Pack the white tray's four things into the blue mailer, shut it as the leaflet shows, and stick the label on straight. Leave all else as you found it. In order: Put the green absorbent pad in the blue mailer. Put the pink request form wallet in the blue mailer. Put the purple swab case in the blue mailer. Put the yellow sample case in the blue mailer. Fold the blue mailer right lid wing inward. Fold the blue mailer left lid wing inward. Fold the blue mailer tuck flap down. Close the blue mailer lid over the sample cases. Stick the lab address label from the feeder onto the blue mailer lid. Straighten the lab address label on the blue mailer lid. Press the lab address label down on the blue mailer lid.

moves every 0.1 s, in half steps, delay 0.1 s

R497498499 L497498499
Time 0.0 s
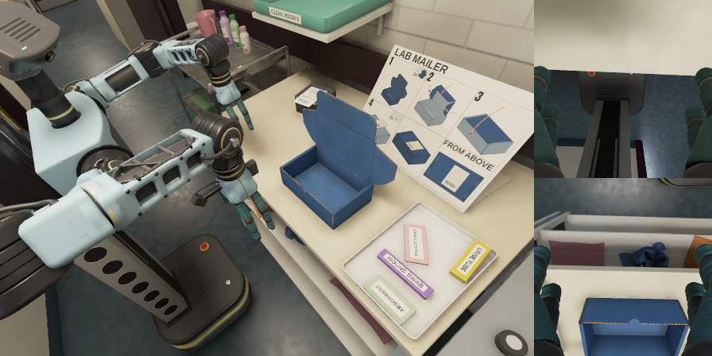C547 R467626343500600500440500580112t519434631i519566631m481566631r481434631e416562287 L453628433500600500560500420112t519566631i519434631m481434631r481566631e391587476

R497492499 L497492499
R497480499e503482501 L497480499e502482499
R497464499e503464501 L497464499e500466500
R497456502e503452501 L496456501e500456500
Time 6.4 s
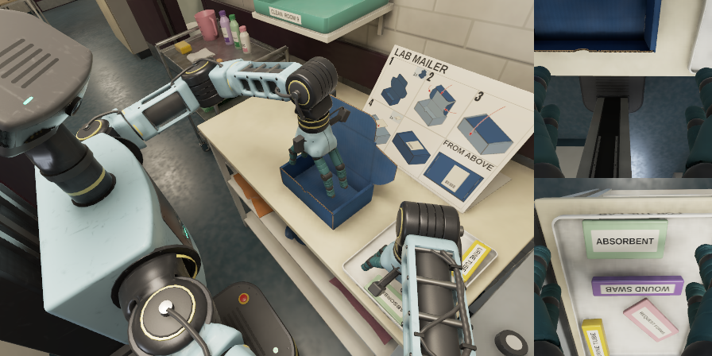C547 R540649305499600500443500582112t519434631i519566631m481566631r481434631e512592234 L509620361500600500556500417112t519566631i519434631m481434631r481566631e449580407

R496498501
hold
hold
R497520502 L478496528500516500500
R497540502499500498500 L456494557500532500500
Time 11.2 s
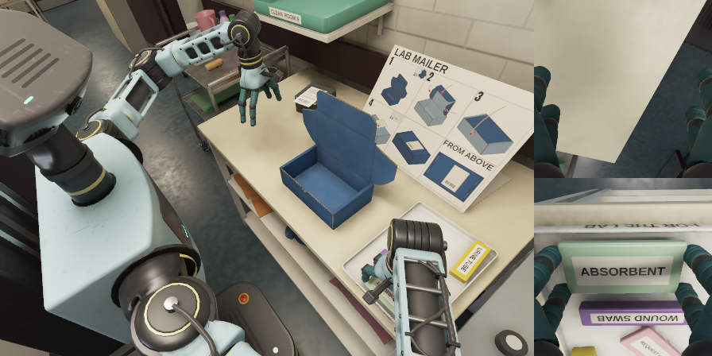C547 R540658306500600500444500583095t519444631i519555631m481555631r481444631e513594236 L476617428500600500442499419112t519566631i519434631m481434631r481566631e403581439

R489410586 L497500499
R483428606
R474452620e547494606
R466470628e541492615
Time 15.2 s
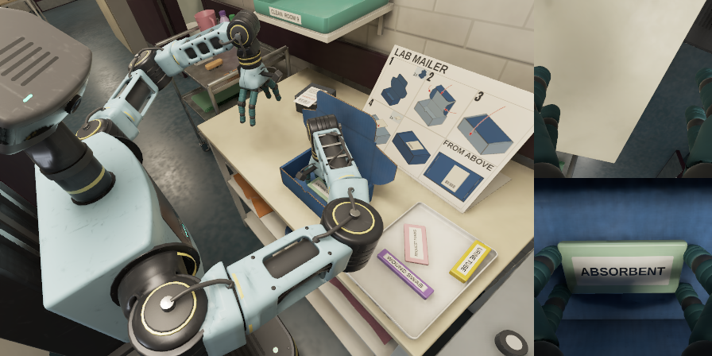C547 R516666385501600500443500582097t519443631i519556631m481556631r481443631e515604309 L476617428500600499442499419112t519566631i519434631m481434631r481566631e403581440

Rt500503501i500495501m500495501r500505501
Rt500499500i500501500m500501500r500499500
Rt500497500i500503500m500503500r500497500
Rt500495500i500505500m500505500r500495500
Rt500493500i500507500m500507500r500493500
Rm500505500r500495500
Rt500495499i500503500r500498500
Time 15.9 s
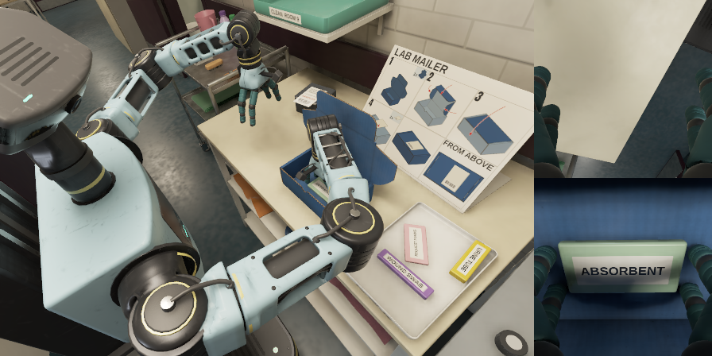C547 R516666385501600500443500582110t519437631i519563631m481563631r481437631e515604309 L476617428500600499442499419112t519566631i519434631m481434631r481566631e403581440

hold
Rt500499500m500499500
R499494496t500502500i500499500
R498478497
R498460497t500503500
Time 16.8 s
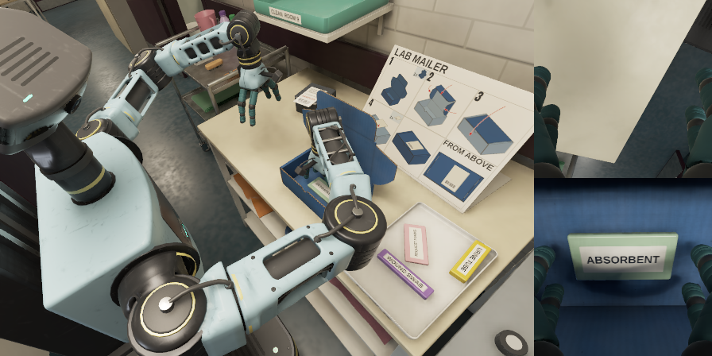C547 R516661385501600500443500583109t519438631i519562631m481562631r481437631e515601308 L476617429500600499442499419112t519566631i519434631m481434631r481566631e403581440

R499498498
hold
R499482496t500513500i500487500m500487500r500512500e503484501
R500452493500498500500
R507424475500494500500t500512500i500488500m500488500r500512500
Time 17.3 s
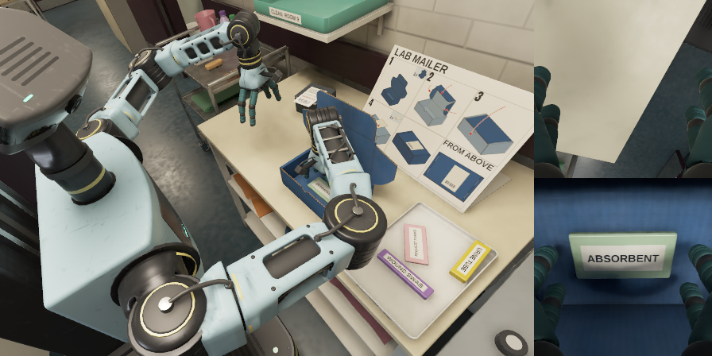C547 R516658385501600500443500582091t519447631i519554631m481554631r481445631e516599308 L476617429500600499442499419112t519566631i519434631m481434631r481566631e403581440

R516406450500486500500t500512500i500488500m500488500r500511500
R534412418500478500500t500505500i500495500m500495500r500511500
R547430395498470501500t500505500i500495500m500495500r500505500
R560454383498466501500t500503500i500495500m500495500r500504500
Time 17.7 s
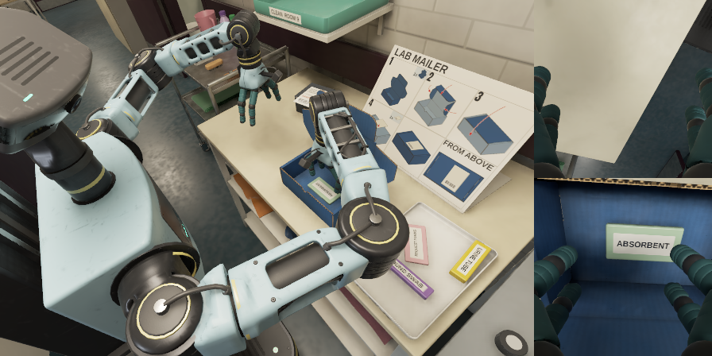C547 R522643372501600501433500574073t519456631i519545631m481545631r481456631e522594297 L476617428500600499442499419112t519566631i519434631m481434631r481566631e403581440

R571474381498466501500i500496500m500496500r500502500
R578490381498466501500t500506500i500491500m500490500r500509500e518494393
R582500383498464501500t500502500i500497500m500497500r500503500e511492396
R588508388497464499500t500499500i500499500m500500501r500501500
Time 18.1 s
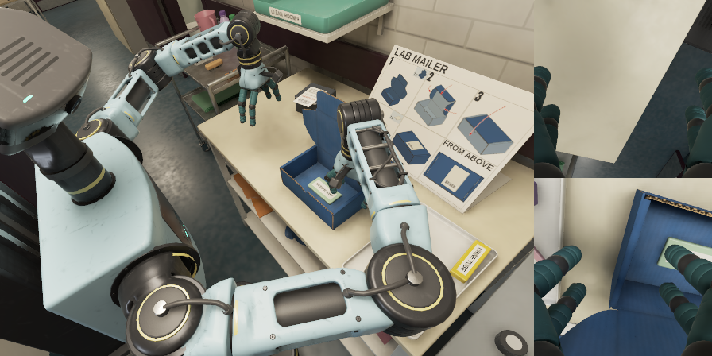C547 R533641354500600501420500560062t519461631i519539631m481538631r481461631e525592278 L476617428500600499442499419112t519566631i519434631m481434631r481566631e403581440

R594514396497464499500t500498500i500502500m500503500
R602528412497464499500
R611544436497462499500
R608552459499466498500
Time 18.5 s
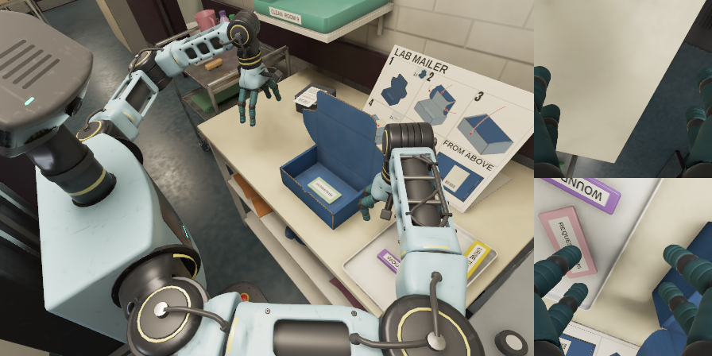C547 R550645339500600500409500542065t519459631i519540631m481541631r481460631e525594266 L476617428500600499442499419112t519566631i519434631m481434631r481566631e403582439

R596552477499470498500
R570540488501480497500
R539524493501488497500
hold
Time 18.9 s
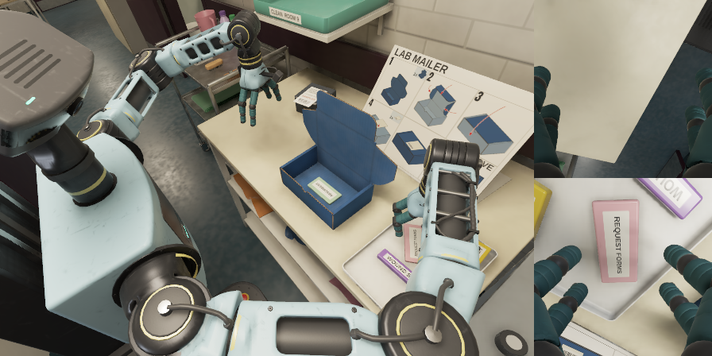C547 R564652336499600500404499528065t519459631i519540631m481541631r481459631e525596269 L476617428500600499442499419112t519566631i519434631m481434631r481566631e403582439

hold
hold
hold
R498498501
hold
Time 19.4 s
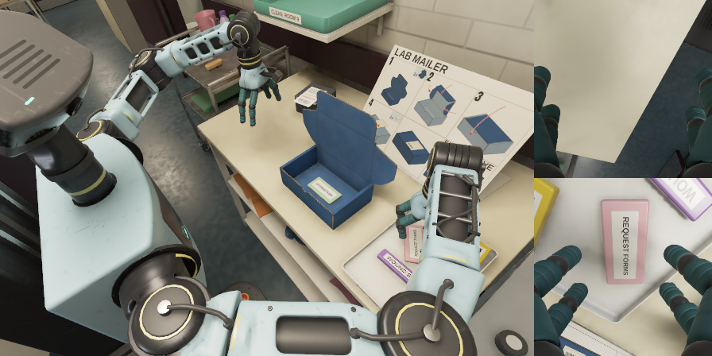C547 R564653336500600500404500528065t519459631i519540631m481541631r481459631e525596269 L476617428500600499442499419112t519566631i519434631m481434631r481566631e403582439

R497510499
R496536498
R496554498
R498558497
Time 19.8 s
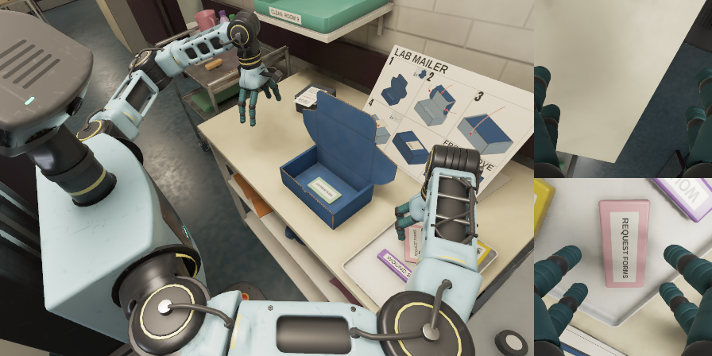C547 R564657336500600500404500528065t519459631i519540631m481541631r481459631e525598269 L476617428500600499442499419112t519566631i519434631m481434631r481566631e403582439

R498550497
R498542497e499508506
R497530499e500508510
R497516499e500502507
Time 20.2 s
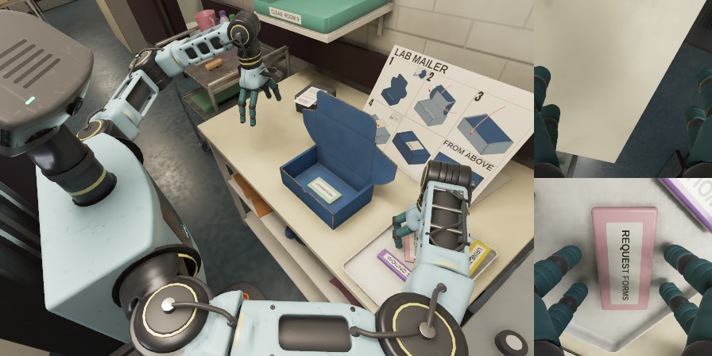C547 R564665335500600500404500528065t519459631i519540631m481541631r481459631e524600270 L476617428500600499442499419112t519566631i519434631m481434631r481566631e403581440

R497506499
hold
Ri500501500
hold
Rt500505500i500495500m500495500r500505500
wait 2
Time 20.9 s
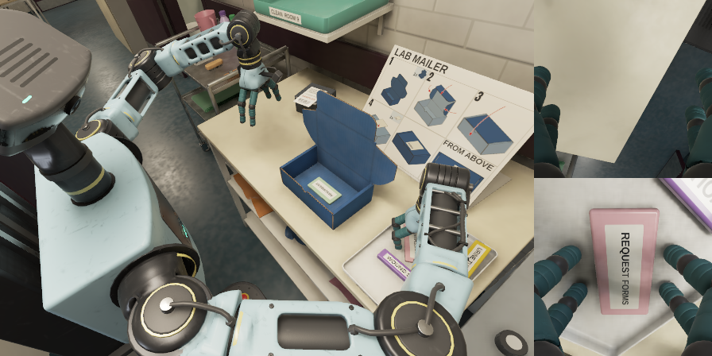C547 R564666335500600500404500528064t519460631i519540631m481540631r481460631e524600270 L476617428500600499442499419112t519566631i519434631m481434631r481566631e403581440

Rt500505500i500495500m500495500r500505500
Rt500505500i500495500m500495500r500505500
Rt500505500i500495500m500495500r500505500
Rt500505500i500495500m500495500r500505500
Rt500505500i500495500m500495500r500505500
Rt500505500i500495500m500495500r500505500
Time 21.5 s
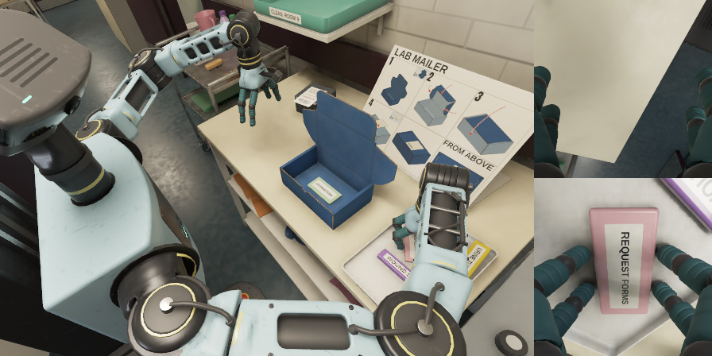C547 R564666336500600500404500528049t519468631i519533631m481533631r481468631e524600270 L476617428500600499442499419112t519566631i519434631m481434631r481566631e403581440

Rt500505500i500500501m500499500r500505500
Rt500501500i500501500m500501500r500505500
Ri500499500m500499500r500501500
Rt500504499i500492499m500492499r500506499
Rt500508498i500485497m500485497r500513497
Rt500512497i500481496m500481496r500518495
Rt500511498r500517496
Ri500483497
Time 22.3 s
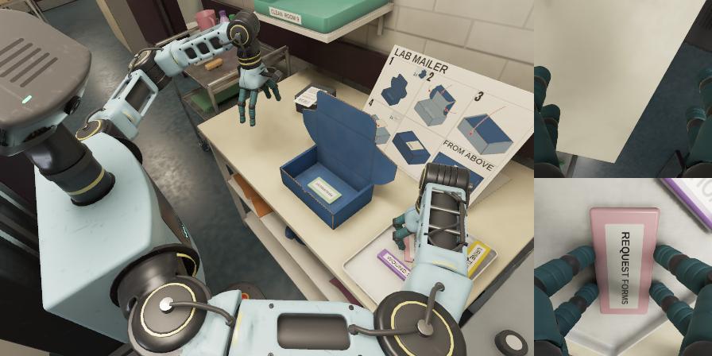C547 R564666336500600500404500528045t519471630i519532630m481531631r481471631e524600270 L476617428500600499442499419112t519566631i519434631m481434631r481566631e403581440

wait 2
R499498498
R499488498500502500500
R493460497500506500500
R486430497500512500500
R467410494500530500500
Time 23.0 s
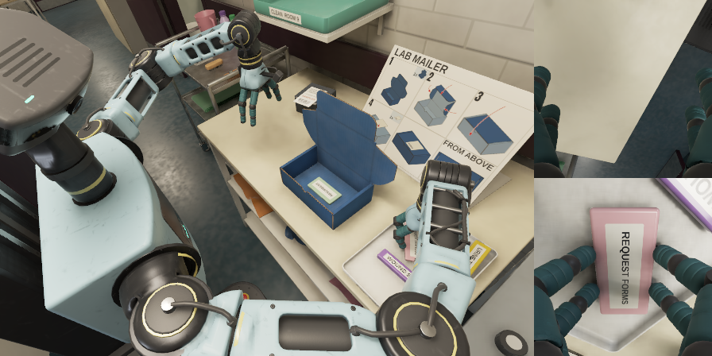C547 R563660335500600500405500531045t519471631i519532631m481531631r481471631e525598269 L476617428500600499442499419112t519566631i519434631m481434631r481566631e403581440

R447406493500550500500
R431416494500570500500
R421430501498582501500
R420448518498588501500e501484502
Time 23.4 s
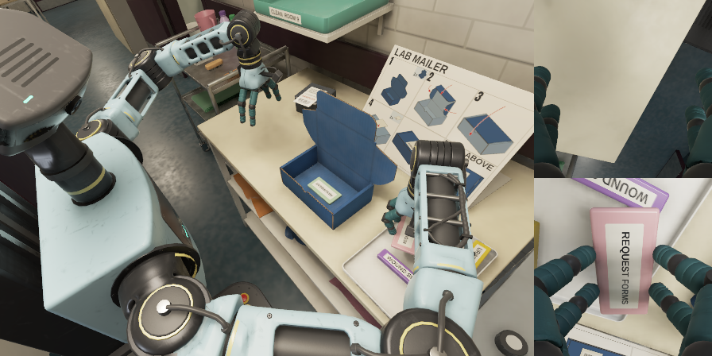C547 R553646335501600501421501562045t519471631i519532631m481531631r481471631e524594263 L476617428500600499442499419112t519566631i519434631m481434631r481566631e403581440

R424464538499588503500e504486524
R427478560499588503500
R430486575499588503500
R433492585501588502500
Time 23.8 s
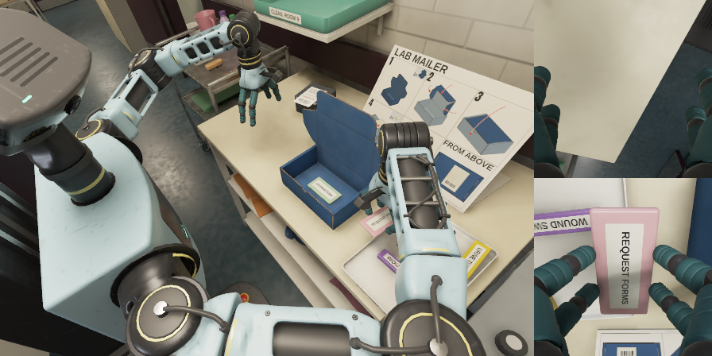C547 R539641346501600499469501595045t519471631i519532631m481531631r481471631e525593269 L476617428500600499442499419112t519566631i519434631m481434631r481566631e403581440

R433494590500588500500
R433498590500590500500
R435498589500590500500
R436500590503588501500e485498588
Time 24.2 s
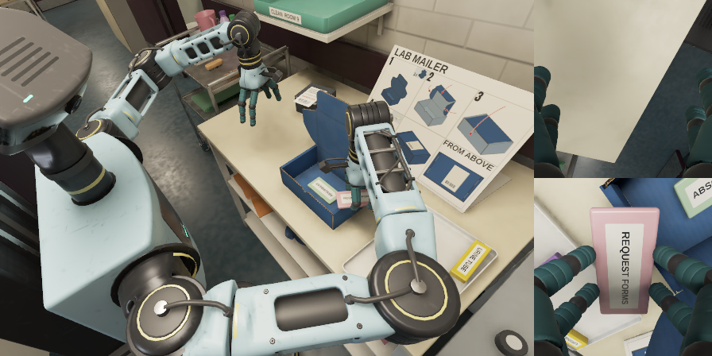C547 R530641359500600498515502599045t519471631i519532631m481531631r481471631e525593284 L476617428500600500442499419112t519566631i519434631m481434631r481566631e403581440

R438504589503588501500
R439506591502588499500
R441508587502586499500
R448508580502576499500
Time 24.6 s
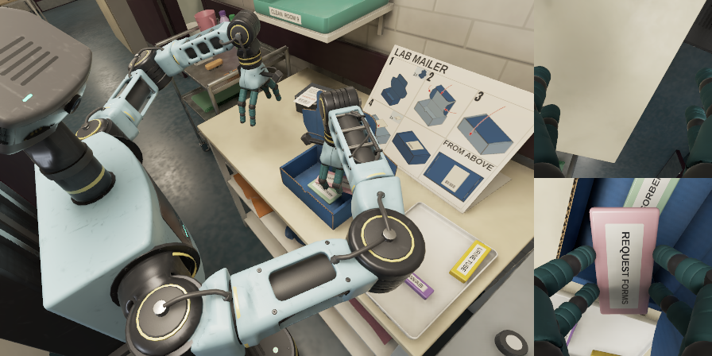C547 R518642377500600498567502574045t519471631i519532631m481531631r481471631e521593300 L476617428500600499442499419112t519566631i519434631m481434631r481566631e403581440

R457508564503564498500
R471504539502540499500
R487502516502520499500
hold
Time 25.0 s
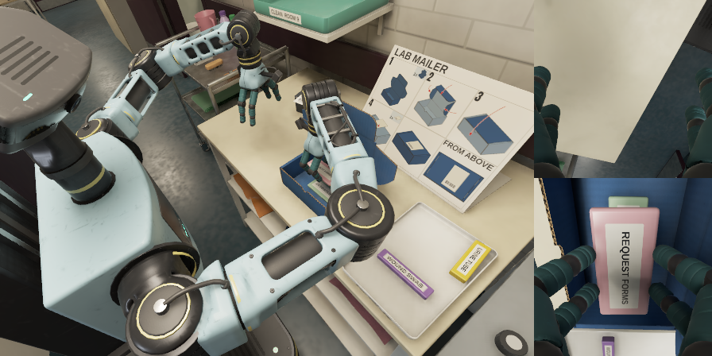C547 R514643384500600498582501557045t519471631i519532631m481531631r481471631e517594308 L476617429500600499442499419112t519566631i519434631m481434631r481566631e403581440

hold
R501498497503500501500
hold
hold
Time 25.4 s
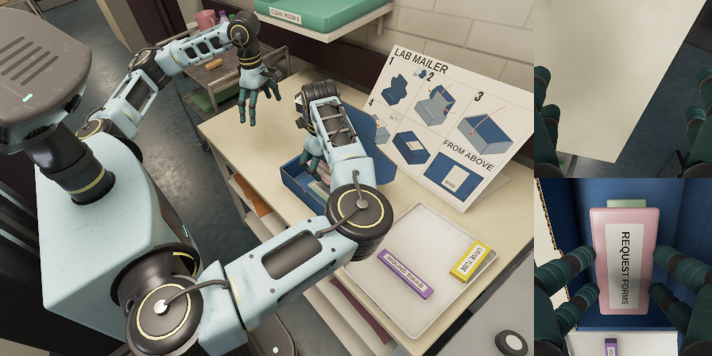C547 R514643384500600500582501557045t519471631i519532631m481531631r481471631e517594308 L476617428500600499442499419112t519566631i519434631m481434631r481566631e403581440

R499530498
R501560497
R501588497e495536503
R502594499e493534505
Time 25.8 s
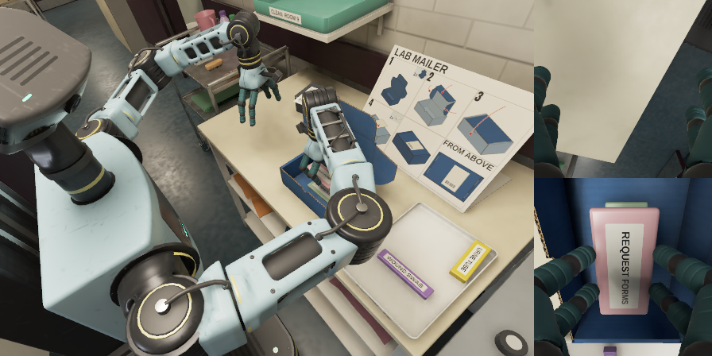C547 R514651384499600499582501557045t519471631i519532631m481531631r481471631e516598308 L476617429500600499442499419112t519566631i519434631m481434631r481566631e403581440

R499582498e492534503
R499562498e493524505
R501534497e495518503
hold
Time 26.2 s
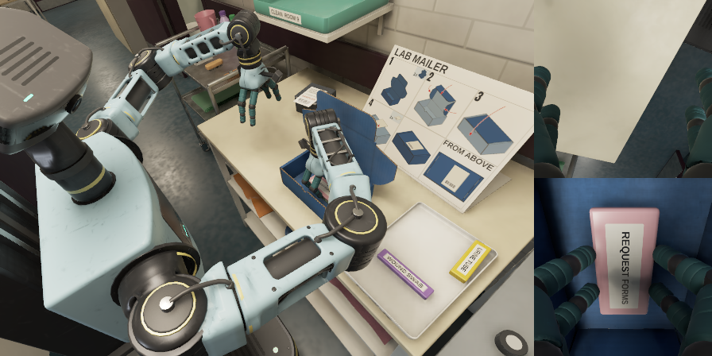C547 R514663385500600499582501557045t519471631i519532631m481531631r481471631e515602308 L476617428500600499442499419112t519566631i519434631m481434631r481566631e403581440

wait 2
Rt500508499i500487498m500487498r500512498
Rt500503500i500496500m500496500r500504500
Rt500499500i500501500m500501500r500499500
Rt500497500i500503500m500503500r500497500
Rt500495500i500505500m500505500r500495500
Rt500493500i500506500m500506500r500493500
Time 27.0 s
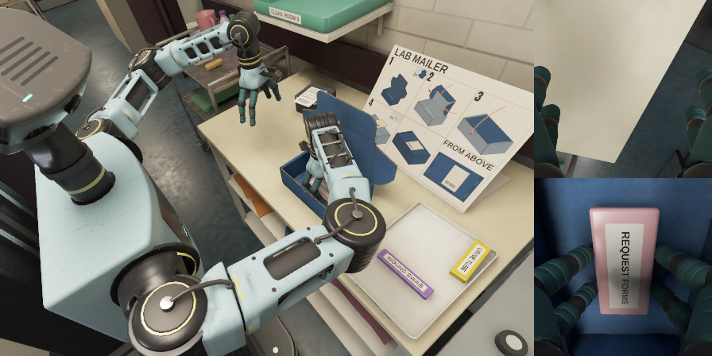C547 R514664385500600500582500557049t519468631i519534631m481533631r481468631e515603308 L476617428500600499442499419112t519566631i519434631m481434631r481566631e403581440

Ri500504500m500504500
Ri500501500m500502500r500497500
Rt500499500
hold
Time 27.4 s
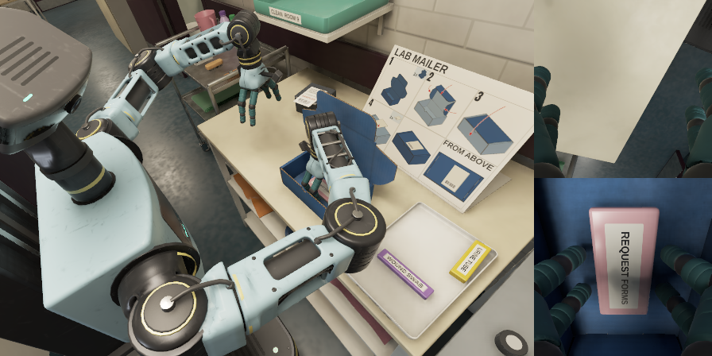C547 R514664385500600500582501557059t519462631i519538631m481538631r481463631e515603308 L476617428500600499442499419112t519566631i519434631m481434631r481566631e403581440

R498494497
R498470497
R500440493
R505412479
R514398461
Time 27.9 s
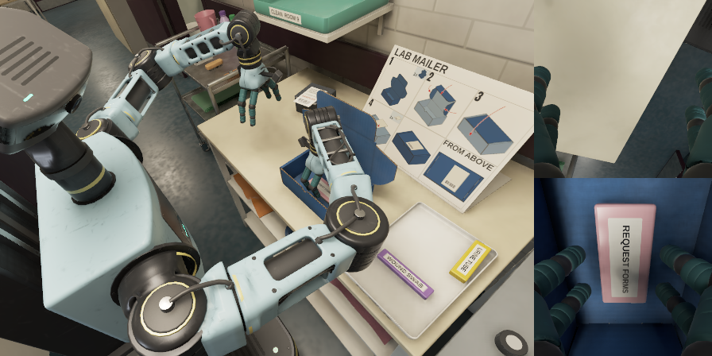C547 R514656384500600500582500557059t519462631i519538631m481538631r481463631e517600307 L476617429500600499442499419112t519566631i519434631m481434631r481566631e403581440

R531408432e534456443
R544426409e536468419
R552450392e535480403
R556468384e528490393
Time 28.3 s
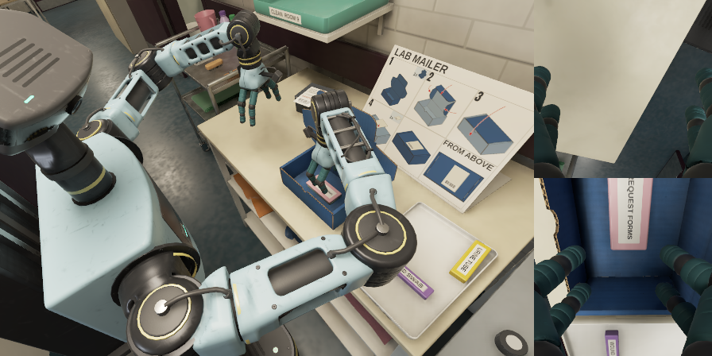C547 R522641368500600501582499557059t519462631i519537631m481538631r481463631e523594294 L476617428500600499442499419112t519566631i519434631m481434631r481566631e403581440

R558486380
R561496380
R562504379
R562508379
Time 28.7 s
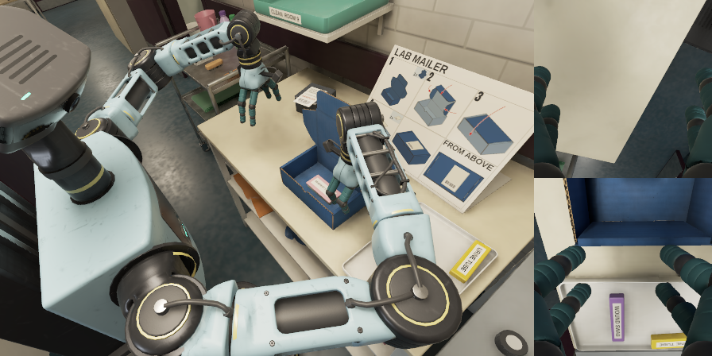C547 R531640351500600501582500557059t519462631i519538631m481538631r481463631e525594274 L476617428500600499442499419112t519566631i519434631m481434631r481566631e403581440

R562516382
R563524384
R565536390
R564544395
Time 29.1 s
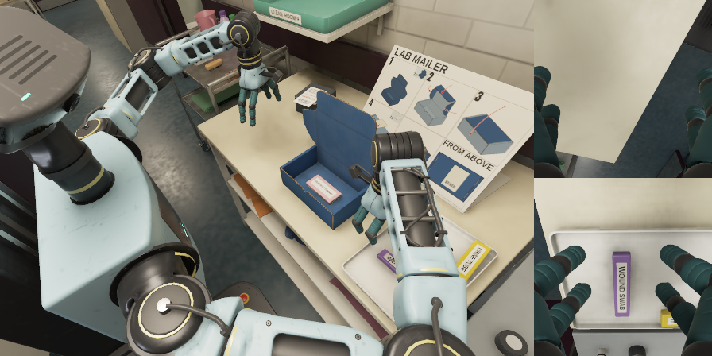C547 R542644331499600501582500557059t519462631i519538631m481538631r481463631e523595257 L476617428500600499442499419112t519566631i519434631m481434631r481566631e403581440

R558544411
R546538429
R528524456
R512512479
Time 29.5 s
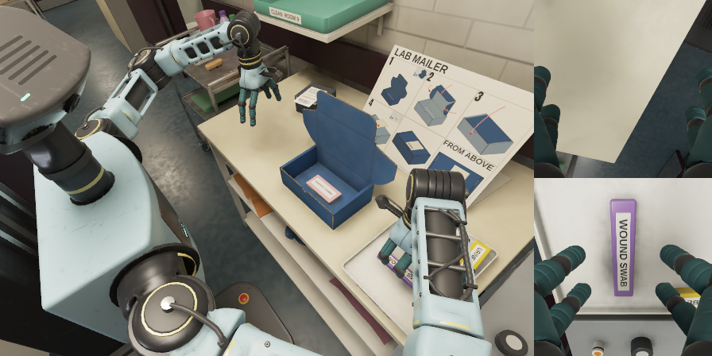C547 R550651318499600500582500557059t519462631i519538631m481538631r481463631e520596248 L476617428500600499442499419112t519566631i519434631m481434631r481566631e403581440

hold
hold
hold
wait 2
R497498499
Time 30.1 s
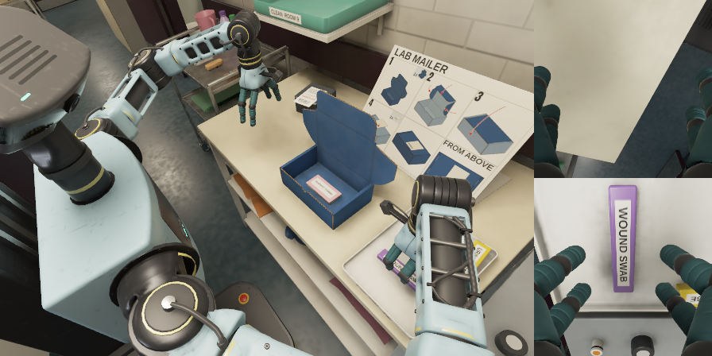C547 R551652317499600500582501557059t519462631i519538631m481538631r481463631e519596248 L476617428500600499442499419112t519566631i519434631m481434631r481566631e403581440

R496498501
hold
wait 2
Rt500505500i500495500m500495500r500505500
hold
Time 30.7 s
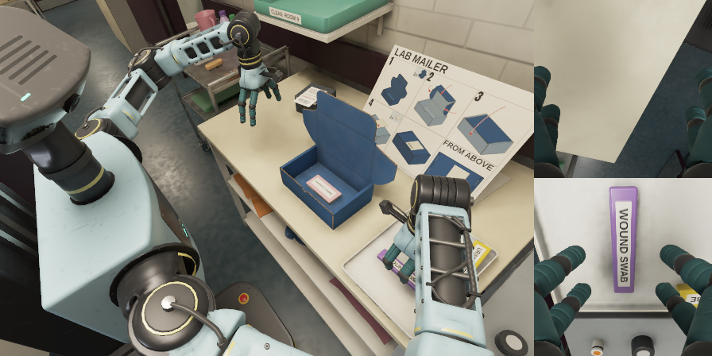C547 R551651318500600500582500557058t519463631i519537631m481537631r481463631e519596248 L476617428500600499442499419112t519566631i519434631m481434631r481566631e403581440

Rt500505500i500495500m500495500r500505500
Rt500504500i500495500m500495500r500505500
Rt500504499i500495499m500495499r500505499
Rt500502500i500498500m500497500r500502500
